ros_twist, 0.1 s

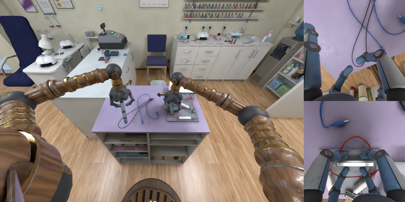R 698 -42 30, -1 0 -100, 82 -57 -1, 56, tips 0 -38 179, 38 0 179, 0 38 179, -38 0 179. L 576 300 122, 3 1 -100, 43 -90 0, 20, tips 0 20 163, 140 0 163, 0 -20 163, -144 0 159. Base. Camera 117 16 701, 68 12 -72, 17 -98 0

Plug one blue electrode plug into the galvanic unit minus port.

right_twist: {linear: {x: 0.000, y: 0.000, z: 0.000}, angular: {x: 0.00, y: 0.00, z: 0.00}}
right_gripper: {position: 0.055}
right_thumb: {thumb_x: 0.000, thumb_y: 0.012, thumb_z: 0.001}
right_index: {index_x: -0.016, index_y: 0.002, index_z: -0.001}
right_middle: {middle_x: 0.000, middle_y: -0.016, middle_z: 0.000}
right_ring: {ring_x: 0.020, ring_y: 0.000, ring_z: 0.000}
left_twist: {linear: {x: 0.000, y: 0.000, z: 0.000}, angular: {x: 0.00, y: 0.00, z: 0.00}}
left_gripper: {position: 0.020}
left_thumb: {thumb_x: 0.000, thumb_y: 0.000, thumb_z: 0.000}
left_index: {index_x: 0.000, index_y: 0.000, index_z: 0.000}
left_middle: {middle_x: 0.000, middle_y: 0.000, middle_z: 0.000}
left_ring: {ring_x: 0.000, ring_y: 0.000, ring_z: 0.000}
cmd_vel: {linear: {x: 0.000, y: 0.000}, angular: {z: 0.00}}
